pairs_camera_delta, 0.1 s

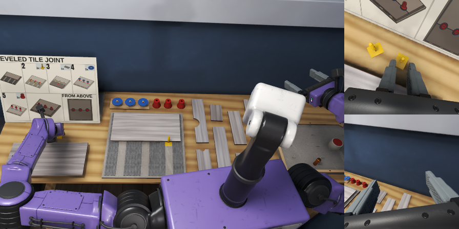R 447 -122 972, -35 -53 77, 90 -41 13, 94. L -487 74 1171, -19 11 98, 96 -17 21, 24. Base. Camera 1048, 6 -62 -78

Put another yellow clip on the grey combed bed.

R: position x=+0 y=+0 z=+1 | L: position x=-6 y=+3 z=+27 rotation rx=+0.1 ry=+0.0 rz=+0.1
